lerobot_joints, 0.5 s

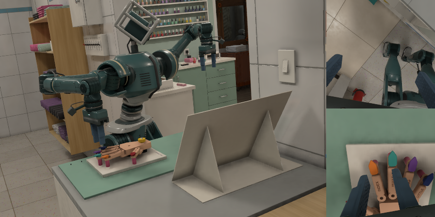R joints 66 106 -66 100 -83 89 -81, 290 -574 129, 1 1 -100, -97 23 -1, 34. L joints -9 120 36 124 -51 92 -133, 308 281 278, 0 0 -100, 0 -100 0, 110. Torso joints 387. Base. Camera 1290 -1471 529, -59 78 -22, 81 58 -11
{"right_j1.pos": 66.2, "right_j2.pos": 106.2, "right_j3.pos": -66.3, "right_j4.pos": 100.5, "right_j5.pos": -83.2, "right_j6.pos": 89.1, "right_j7.pos": -81.0, "right_grip.pos": 31, "left_j1.pos": -9.1, "left_j2.pos": 120.5, "left_j3.pos": 36.4, "left_j4.pos": 124.3, "left_j5.pos": -51.2, "left_j6.pos": 91.7, "left_j7.pos": -132.8, "left_grip.pos": 100, "t1.pos": 387.3, "forward.pos": 0.0, "left.pos": 0.0, "turn_left.pos": 0.0}

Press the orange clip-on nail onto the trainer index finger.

{"right_j1.pos": 69.6, "right_j2.pos": 121.6, "right_j3.pos": -71.7, "right_j4.pos": 106.4, "right_j5.pos": -79.6, "right_j6.pos": 87.8, "right_j7.pos": -90.3, "right_grip.pos": 73, "left_j1.pos": -9.3, "left_j2.pos": 120.4, "left_j3.pos": 36.3, "left_j4.pos": 124.4, "left_j5.pos": -51.4, "left_j6.pos": 91.5, "left_j7.pos": -132.8, "left_grip.pos": 100, "t1.pos": 388.4, "forward.pos": -0.1, "left.pos": -0.1, "turn_left.pos": 0.0}
